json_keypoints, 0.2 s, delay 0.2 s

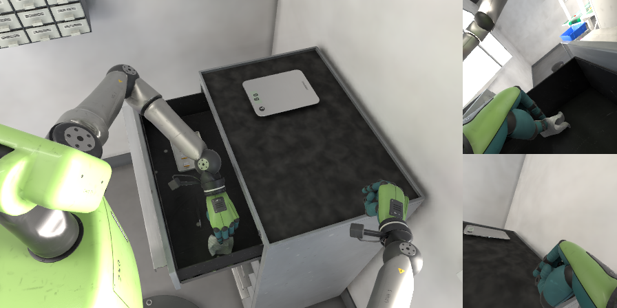R 701 51 240, 6 65 -76, 57 60 56, 0, tips 21 44 80, 18 48 125, 6 43 74, -10 40 66, -22 38 60. L 330 113 65, 0 -29 -96, -1 96 -29, 0, tips 14 -37 125, 16 -52 126, 6 -45 63, -10 -43 56, -22 -42 51. Camera 230 -289 1049, 18 56 -81, 95 -30 0
{"right": {"points": [693.6, -27.2, 330.4, 695.4, 44.9, 234.0, 706.9, 56.8, 245.2], "thumb": [21.5, 43.9, 80.3], "index": [17.7, 48.0, 124.5], "middle": [6.4, 43.4, 74.3], "ring": [-10.0, 40.2, 65.9], "little": [-22.2, 38.3, 60.0]}, "left": {"points": [329.8, 148.0, 179.5, 329.6, 122.5, 61.8, 329.8, 103.4, 67.6], "thumb": [13.8, -37.5, 125.4], "index": [16.5, -52.0, 125.7], "middle": [6.3, -44.9, 62.7], "ring": [-9.8, -42.6, 55.6], "little": [-22.0, -41.5, 50.6]}}

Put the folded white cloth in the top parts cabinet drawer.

{"right": {"points": [693.7, -27.4, 330.1, 695.5, 44.8, 233.7, 707.0, 56.7, 244.9], "thumb": [21.8, 44.5, 80.9], "middle": [6.4, 43.3, 74.3], "little": [-22.2, 38.3, 59.9]}, "left": {"points": [329.1, 173.7, 153.2, 329.0, 146.7, 35.8, 329.1, 127.7, 41.9], "thumb": [16.4, -53.4, 120.5], "index": [19.0, -37.1, 120.0], "middle": [6.3, -44.1, 63.2], "ring": [-10.7, -42.3, 55.9], "little": [-21.5, -41.3, 51.0]}}
